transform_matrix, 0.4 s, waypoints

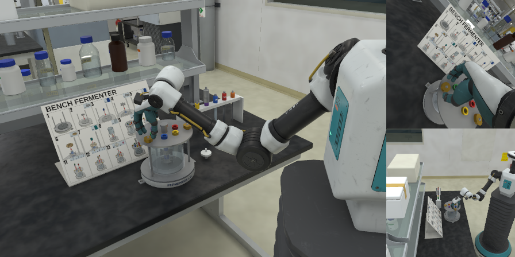R 558 -352 205, 0 1 -100, 85 -52 0, 38, tips 15 20 124, 24 74 126, 6 73 125, -10 41 61, -21 39 56. Base. Camera 216 545 710, 18 -87 -46, -98 -19 -4
matrix: 0.521 0.853 0.005 0.558 0.853 -0.521 0.008 -0.352 0.009 0.000 -1.000 0.205; gripper: 0.038; thumb: 0.015 0.020 0.124; index: 0.024 0.074 0.126; middle: 0.006 0.073 0.125; ring: -0.010 0.041 0.061; little: -0.021 0.039 0.056
base: 0.000 0.000 0.000

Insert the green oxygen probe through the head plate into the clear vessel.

matrix: 0.521 0.854 0.003 0.558 0.854 -0.521 0.008 -0.352 0.009 -0.001 -1.000 0.211; gripper: 0.037; thumb: 0.014 0.020 0.124; index: 0.024 0.073 0.126; ring: -0.010 0.041 0.066; little: -0.021 0.039 0.059
